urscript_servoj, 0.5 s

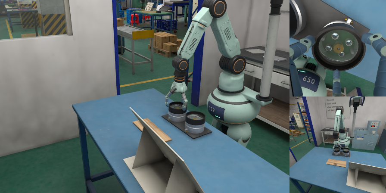R joints 6 18 130 2 27 83, 358 -36 99, 0 1 -100, -2 -100 -1, 101, tips 0 -57 147, 54 27 146, -52 26 146. Torso joints 312. Base. Camera 1201 1089 749, -44 -81 -39, -88 48 0
servoj([0.1016, 0.3116, 2.2723, 0.0321, 0.4724, 1.4562])
rq_move(74)
set_thumb([0.000, -0.057, 0.147])
set_index([0.054, 0.027, 0.146])
set_middle([-0.052, 0.026, 0.146])
set_torso([0.312])
set_base([0.000, 0.000, 0.0000])

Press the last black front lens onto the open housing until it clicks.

servoj([0.1033, 0.3038, 2.2735, 0.0316, 0.4831, 1.4530])
rq_move(66)
set_thumb([0.000, -0.061, 0.147])
set_index([0.057, 0.029, 0.146])
set_middle([-0.055, 0.029, 0.146])
set_base([0.000, 0.000, 0.0001])
